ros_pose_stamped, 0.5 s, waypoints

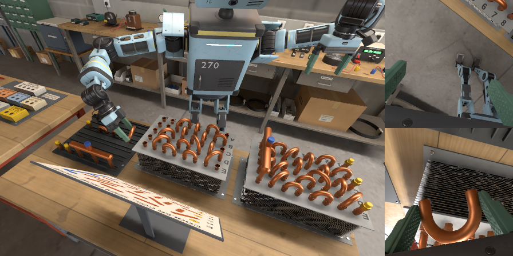R 455 -436 144, 21 54 -82, -97 0 -25, 78. L 409 332 440, 0 0 -100, 0 -100 0, 110. Base. Camera 1027 -200 705, -74 6 -67, 4 100 5
right_pose: {position: {x: 0.4553, y: -0.4359, z: 0.1443}, orientation: {x: -0.698, y: 0.649, z: 0.111, w: 0.282}}
right_gripper: {position: 0.0780}
left_pose: {position: {x: 0.4094, y: 0.3315, z: 0.4399}, orientation: {x: -1.000, y: 0.000, z: 0.001, w: 0.001}}
left_gripper: {position: 0.1100}
base: {forward: 0.0000, left: 0.0000, turn_left: 0.000}

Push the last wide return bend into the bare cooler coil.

right_pose: {position: {x: 0.4672, y: -0.4131, z: 0.1627}, orientation: {x: -0.572, y: 0.711, z: 0.210, w: 0.352}}
right_gripper: {position: 0.0680}
left_pose: {position: {x: 0.4093, y: 0.3315, z: 0.4399}, orientation: {x: -1.000, y: 0.000, z: 0.001, w: 0.001}}
base: {forward: -0.0001, left: -0.0001, turn_left: 0.000}
